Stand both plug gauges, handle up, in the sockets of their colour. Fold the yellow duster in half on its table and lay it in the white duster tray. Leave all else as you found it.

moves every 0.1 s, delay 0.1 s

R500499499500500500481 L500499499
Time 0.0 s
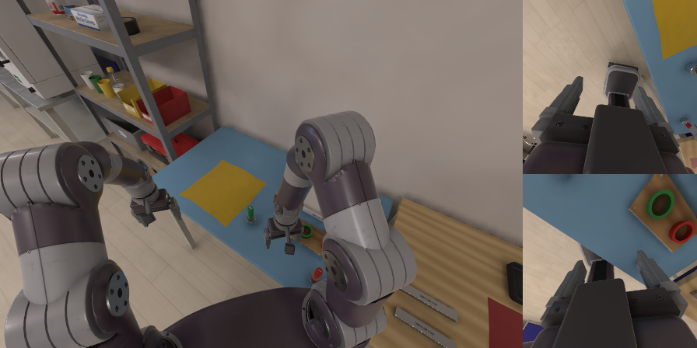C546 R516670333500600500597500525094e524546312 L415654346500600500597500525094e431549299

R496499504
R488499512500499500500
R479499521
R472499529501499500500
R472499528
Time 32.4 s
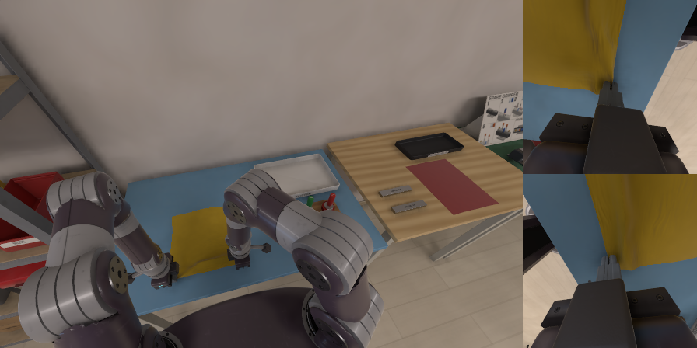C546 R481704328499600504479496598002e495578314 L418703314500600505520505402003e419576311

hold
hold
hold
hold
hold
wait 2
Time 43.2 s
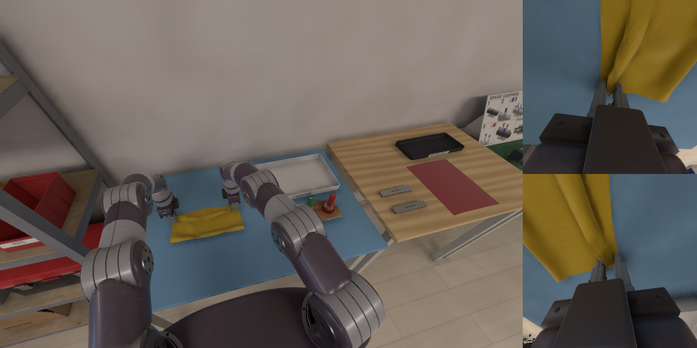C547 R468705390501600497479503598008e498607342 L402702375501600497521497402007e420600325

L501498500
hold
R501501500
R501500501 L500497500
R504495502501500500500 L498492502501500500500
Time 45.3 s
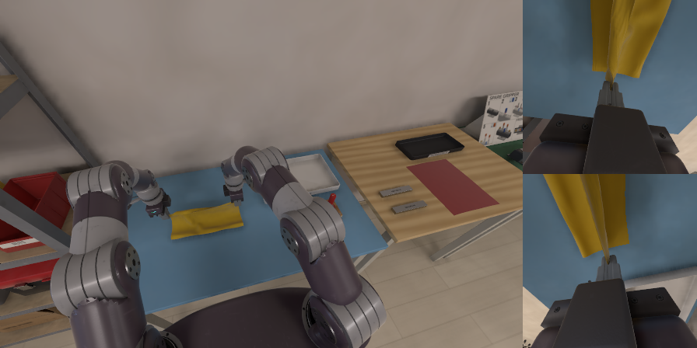C546 R474684378499600503479497598002e501576332 L402682363499600503521503402003e421572315

R509484460 L508483460
R510487459 L509486459
R509488460 L509487460
R508490466 L507490466499500500500
R506493475 L505493475
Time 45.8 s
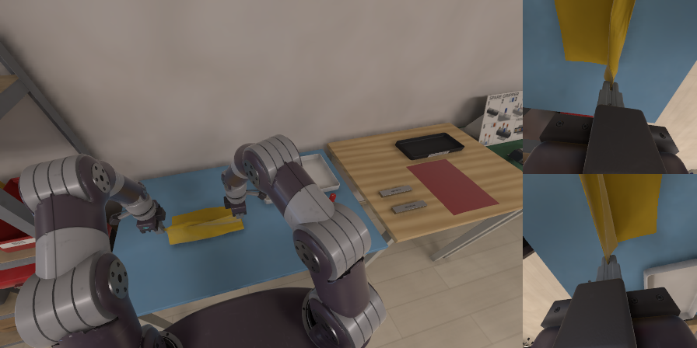C546 R478677359500600503479497598002e504562321 L406674343499600503521503402003e423559304

R504497486 L503496487
hold
hold
hold
R501499498
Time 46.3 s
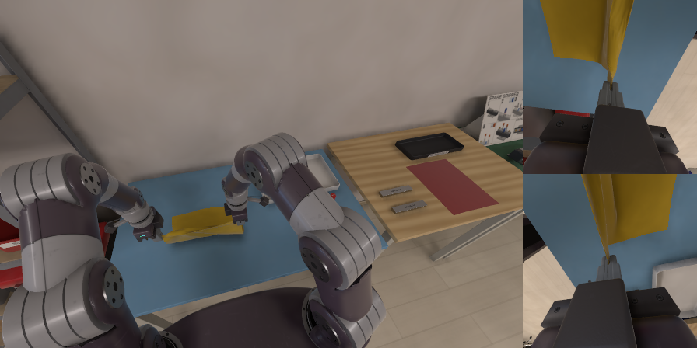C546 R479676354500600502479498598002e504561319 L407673339500600502521502402003e423557302

hold
L500499498
R501501501 L500500500
R499508507 L499507505
R498517514 L498516512
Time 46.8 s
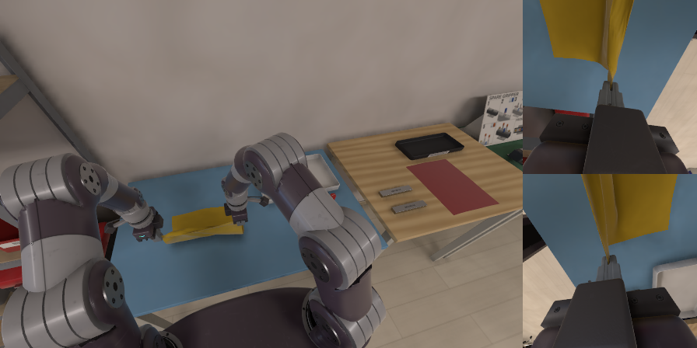C546 R479676354500600502479498598002e504562320 L407673339500600502521502402003e423559304

R496526523 L496525520
R494532530 L495531525
R494533533 L495534526
R495530532 L495533525
R495526531501500501500 L495528523
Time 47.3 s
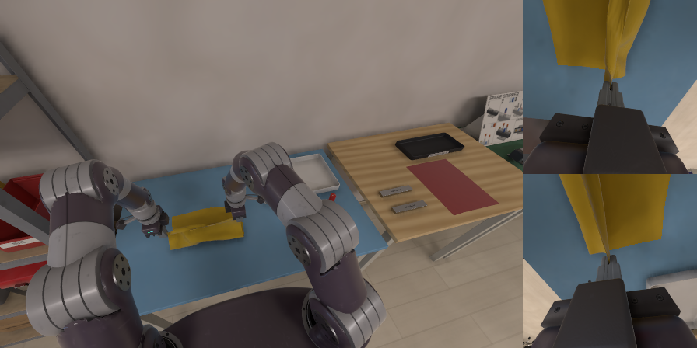C546 R476691367500600501479499598002e500579332 L405688350500600501521501402003e420575315

R495522529 L496522522
R496517526 L496516520
R497511522 L496511519
R497507519 L497507517
R498505517 L498504515
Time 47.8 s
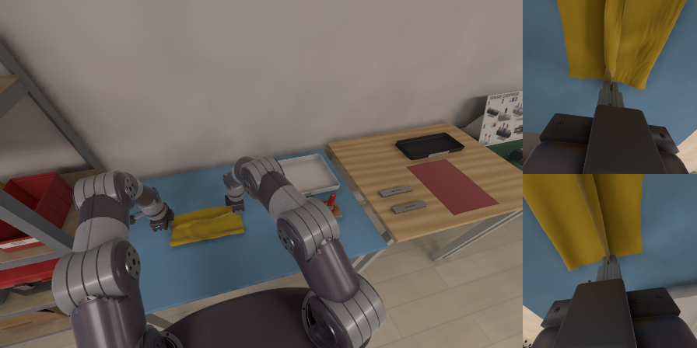C546 R473701381499600501479499598002e499593338 L402699361500600501521501402003e419587320

R500503511 L499502509
hold
hold
hold
hold
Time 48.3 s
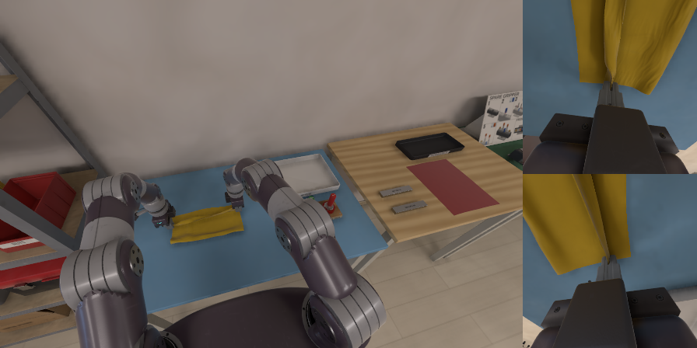C546 R472702384499600502479498598002e499596340 L402700364500600502521502402003e419589321

R501499501 L501498500
R501498503501500499500 L502497501500500501527
R501498504 L502497502
R500498504 L501498503500500500540
R500499503 L501498505500500500540
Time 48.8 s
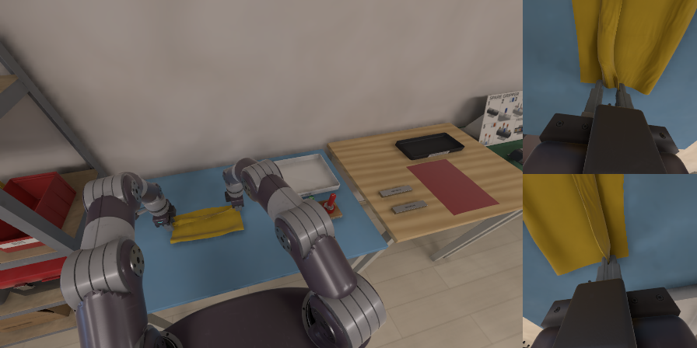C546 R472702386500600502479498598002e499597340 L402699365499600502521502402045e419589322

L501498506
R501499500 L502498505
L503498503
hold
R500499499
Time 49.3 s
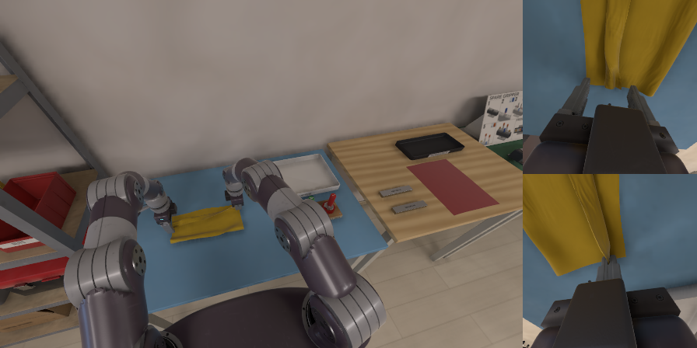C546 R472702387500600502479498598002e499597340 L403699368499600502521502402070e420590322

hold
hold
hold
L502491499
L503484498500500500461
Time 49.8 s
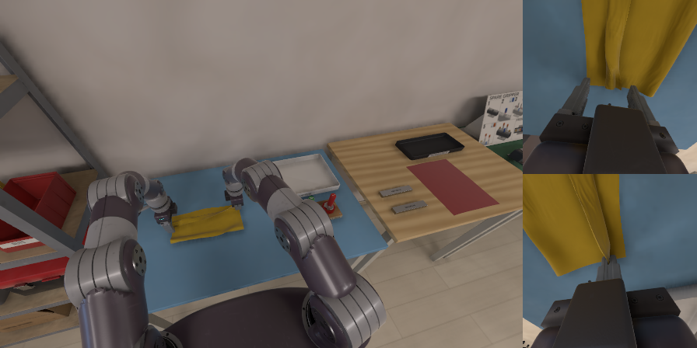C546 R472702387500600502479498598002e499597340 L403699368499600502521502402070e420590322

L505485492498500499500
L506492486497500499500
L505500485497500499500
L504504489
L503508493498500500500
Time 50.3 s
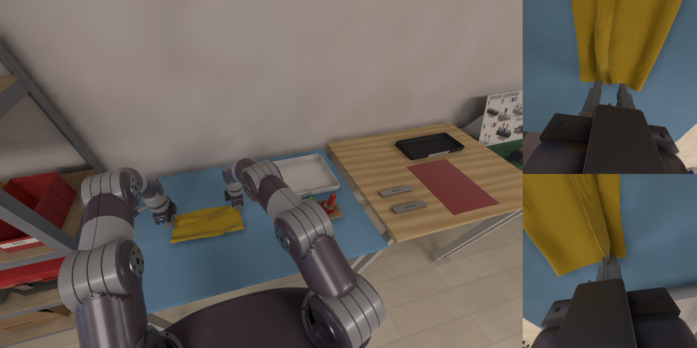C546 R472702387500600502479498598002e499597340 L405695363501600498521498402031e421585321

L502510497
L501511499500500500500
L500510500
R501499499
L501501499
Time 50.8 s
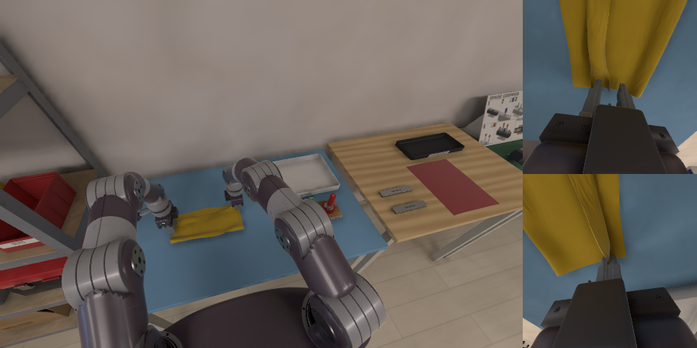C546 R472702387500600502479498598002e499597340 L405700362501600497521497402031e421589322

hold
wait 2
L501501499
L501504500
L501504501
L500501503500500500490
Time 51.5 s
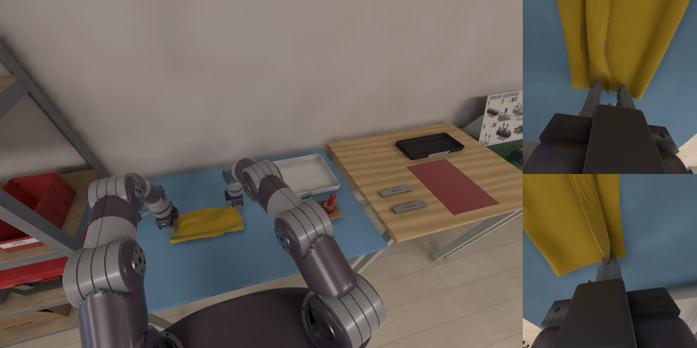C546 R472702387500600502479498598002e499597340 L405702363501600498521498402031e421591322

L500500503
L500500504500500500490
L500499505
L500500503500500500495
L500500502500500500495
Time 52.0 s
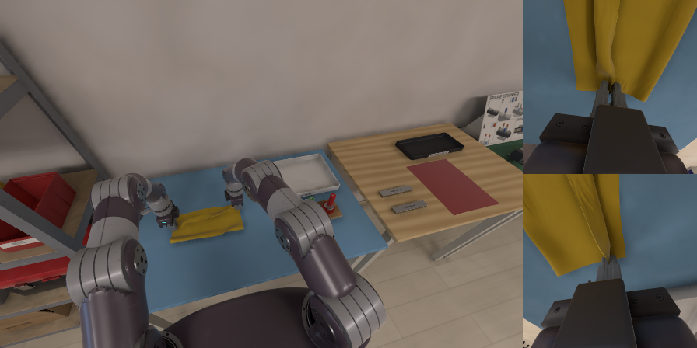C546 R472702387500600502479498598002e499597340 L405702365501600497521497402003e420592323

L500500501500500501495
hold
hold
hold
R502492495 L500491499501500500500
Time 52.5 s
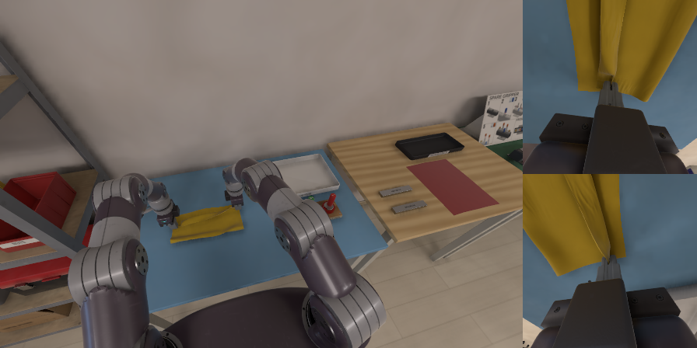C546 R472702387500600502479498598002e499598340 L405702366500600497521497402002e421593323

R502485490 L499481499
R503479485 L499473496501500500500
R504476482499500500500 L500469492501500500500
R506473479 L500466488
R506473476498500500500 L500465484
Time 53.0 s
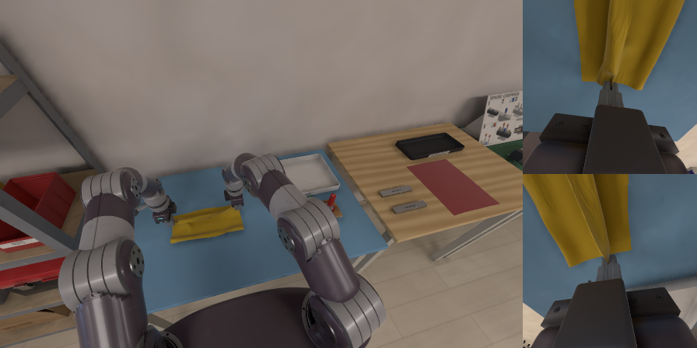C546 R473693381500600502479498598002e500584336 L404691364500600500521500402002e421580319

R506473474 L501465482500500500500
R506474474 L501466481
R505479479499500500500 L501472483500500500500
R504485485 L501479487
R502492493 L501489494
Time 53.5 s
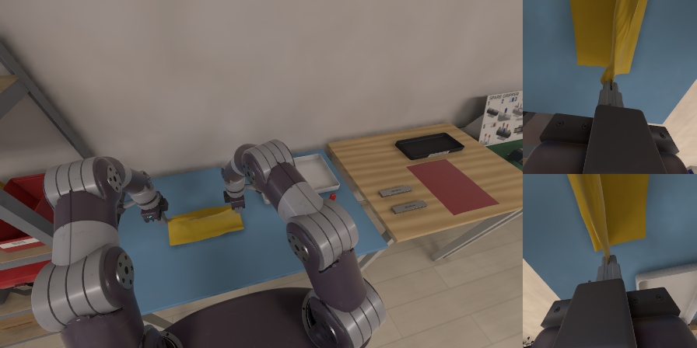C546 R475681370499600501479499598002e502571329 L404675356500600500521500402002e422566311

R501497497 L500496498
L500499500
hold
hold
hold
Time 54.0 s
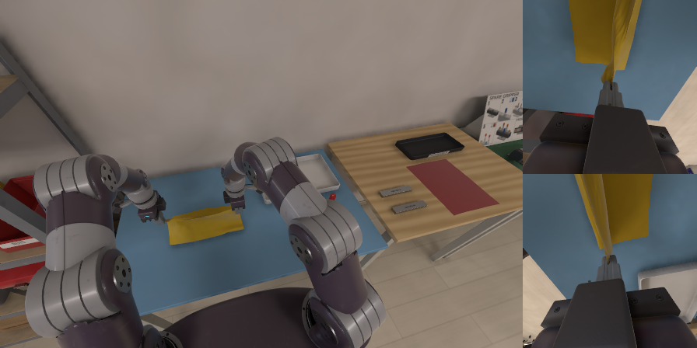C546 R476679368500600500479500598002e503570328 L404673355500600500521500402002e423565310

hold
hold
R499503509 L498503510
R498507518 L496508522
R496512526499500499500 L493515531
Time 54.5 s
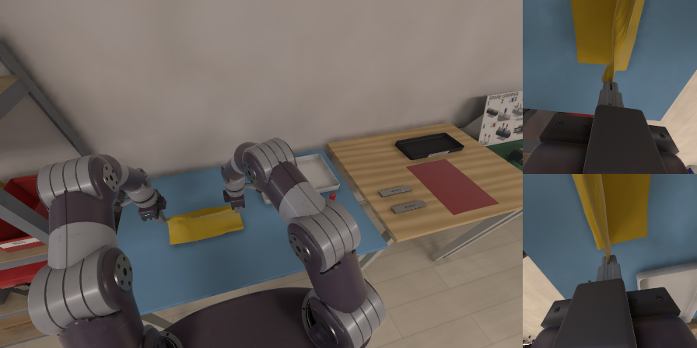C546 R475681372500600500479500598002e502573331 L403674359500600500521499402002e422569314

R495517529 L492520534501500500500
R495521527 L493525530
R496524521 L495528524
R498525516 L496529518
R499525512 L497529514
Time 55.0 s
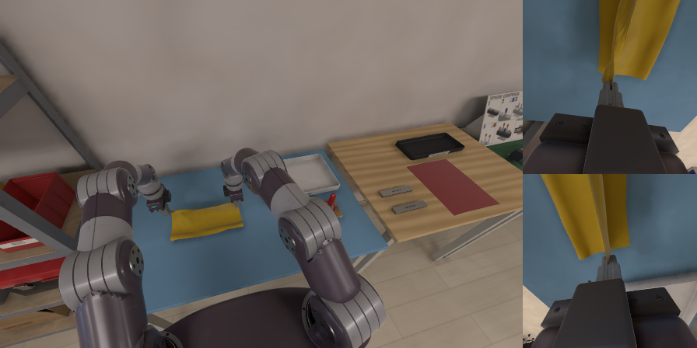C547 R472693384501600499479502598002e500590338 L400688373501600499520499402002e419588322

R499521509500500500500 L498525510
R500518505 L499521506
R500516503500500500500 L499518504
R500514502500500500500 L500516502
R501507501 L500509500
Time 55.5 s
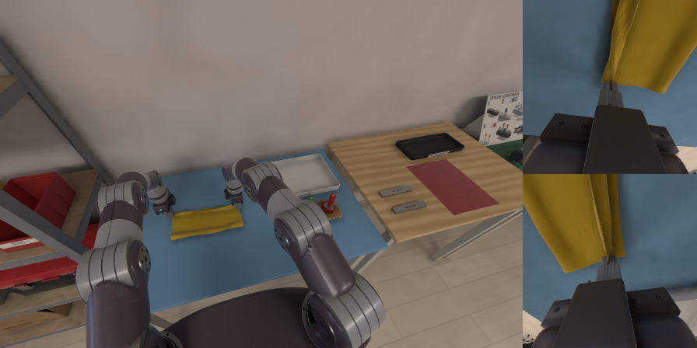C546 R472703387501600498479503598002e499601341 L399700377501600500521500402002e419601325

hold
R502502498
L501501499
hold
hold
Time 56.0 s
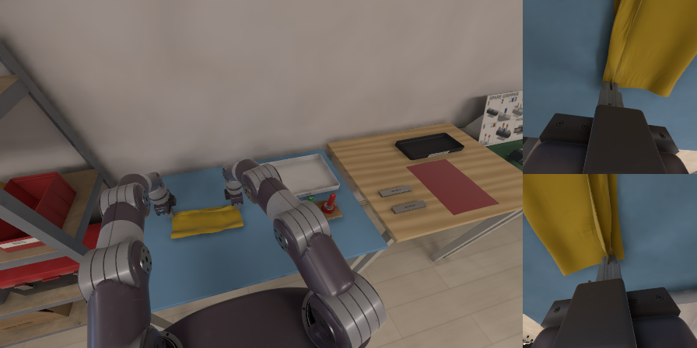C546 R471703388501600498479502598002e499602342 L399700378500600501521501402002e419601325

R503493495 L502493491
R504484489 L504483483
R505473483501500500500 L505472476
R506466477 L506466470499500501500
R507466470501500500500 L508466463
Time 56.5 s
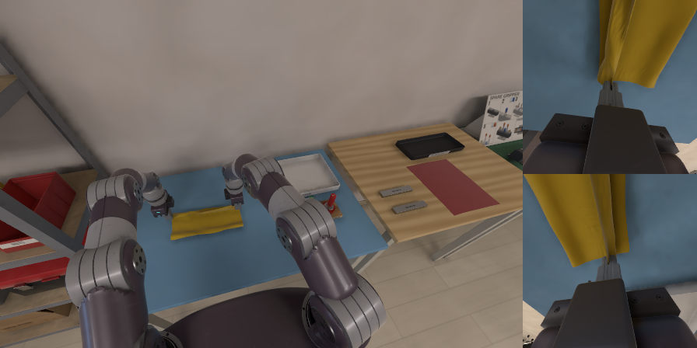C547 R473693382500600499479501598002e500588337 L400691369500600501521501402002e420586320

R509471465 L509471459
R510478459500501500500 L509478454
R510485454 L510484450
R510493452 L511489448
R510500452 L511493447
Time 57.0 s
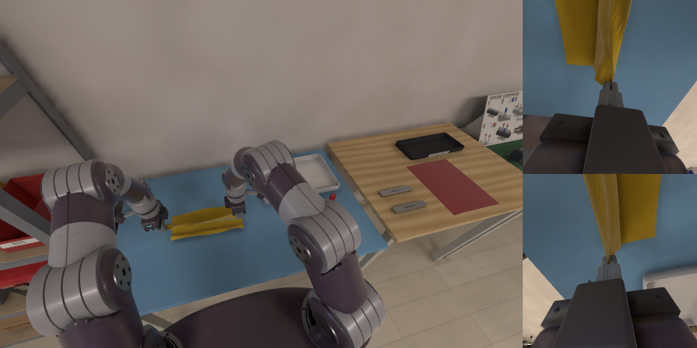C546 R477684361500600500480500598002e502570326 L405681346500600501521501402002e422566309

R510508455499500500500 L511501449
R510514458 L511510452
R509520461 L510517456
R508522463 L509522459
R507522464 L508523461
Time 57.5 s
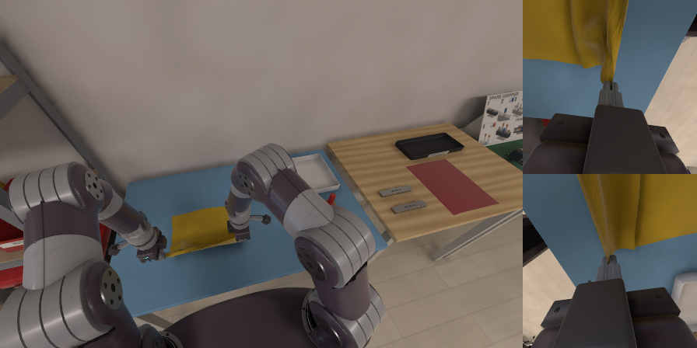C546 R482691340501600500480500598002e500569319 L410687322500600500521500402002e420564303

R507520467 L508522463
R507517470 L507517467
R506513473499499501500 L507513471500500500500
R505509477 L506509476
R505507481 L505507480
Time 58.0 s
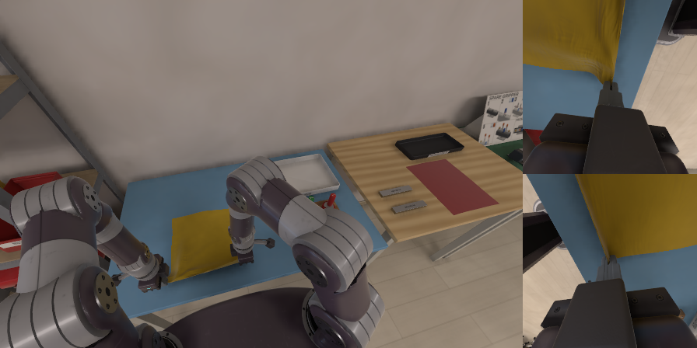C546 R485700325500600499479501598002e496573316 L414697306500600500521500402002e418570299

R503503489 L503503488
hold
hold
hold
hold
